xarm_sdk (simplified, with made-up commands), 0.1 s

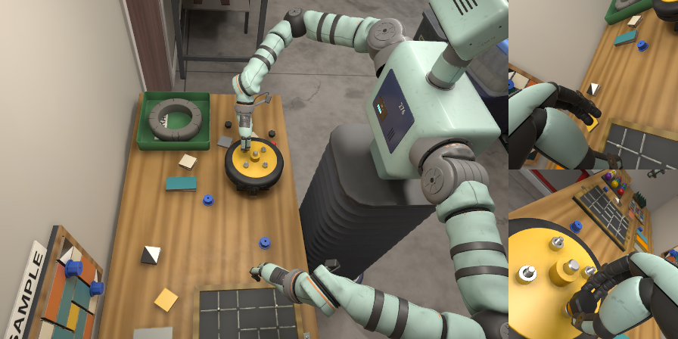R 429 -115 1008, 0 -2 -100, 9 100 -2, 21, tips 12 22 104, 20 57 106, 6 56 105. L 399 376 1103, 0 0 -100, -83 56 0, 47, tips 13 -9 105, 20 -69 106, 6 -69 105. Base. Camera 522 587 1898, -11 -55 -83, -99 6 9
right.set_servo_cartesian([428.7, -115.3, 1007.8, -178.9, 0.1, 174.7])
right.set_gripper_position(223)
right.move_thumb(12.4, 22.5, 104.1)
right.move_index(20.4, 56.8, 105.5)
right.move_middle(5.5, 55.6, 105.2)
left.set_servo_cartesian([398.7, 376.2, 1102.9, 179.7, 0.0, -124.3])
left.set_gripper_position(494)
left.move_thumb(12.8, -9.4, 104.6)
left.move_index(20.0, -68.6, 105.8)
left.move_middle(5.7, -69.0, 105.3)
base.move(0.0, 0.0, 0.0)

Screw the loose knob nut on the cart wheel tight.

right.set_servo_cartesian([427.3, -115.7, 1007.2, -179.3, -0.1, 151.1])
right.set_gripper_position(68)
right.move_thumb(14.0, 33.9, 101.3)
right.move_index(19.0, 49.5, 103.5)
right.move_middle(5.3, 49.5, 103.2)
left.set_servo_cartesian([399.0, 376.2, 1102.9, 179.6, 0.1, -124.3])
left.set_gripper_position(495)
left.move_thumb(12.9, -9.5, 104.6)
left.move_index(20.0, -68.4, 105.8)
left.move_middle(5.4, -68.3, 105.1)
